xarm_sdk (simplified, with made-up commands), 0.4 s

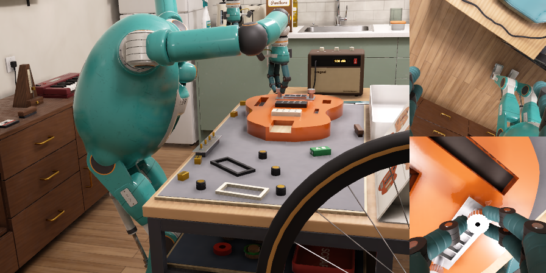R 477 28 947, 1 0 -100, -51 86 -1, 14, tips 0 -18 145, 12 13 146, -12 13 146. L 289 452 1055, 0 0 -100, 34 -94 0, 126, tips 0 75 145, 12 -74 147, -12 -74 147. Base. Camera 468 -1771 1324, -14 95 -29, 99 13 -4
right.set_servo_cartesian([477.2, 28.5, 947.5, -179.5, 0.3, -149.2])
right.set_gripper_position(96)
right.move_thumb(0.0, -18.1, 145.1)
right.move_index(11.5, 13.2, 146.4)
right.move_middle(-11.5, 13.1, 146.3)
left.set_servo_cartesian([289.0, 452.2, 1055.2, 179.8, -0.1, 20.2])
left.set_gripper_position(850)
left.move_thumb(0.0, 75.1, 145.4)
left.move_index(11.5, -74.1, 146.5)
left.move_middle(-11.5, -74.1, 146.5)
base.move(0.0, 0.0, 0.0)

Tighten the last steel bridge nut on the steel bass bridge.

right.set_servo_cartesian([477.2, 28.2, 947.4, -180.0, 0.6, -201.2])
right.set_gripper_position(1)
right.move_thumb(0.0, -5.1, 140.1)
right.move_index(11.5, 3.2, 142.4)
right.move_middle(-11.5, 3.1, 142.3)
left.set_servo_cartesian([289.0, 452.2, 1055.0, 179.8, -0.1, 20.1])
base.move(0.0, -0.2, 0.0)
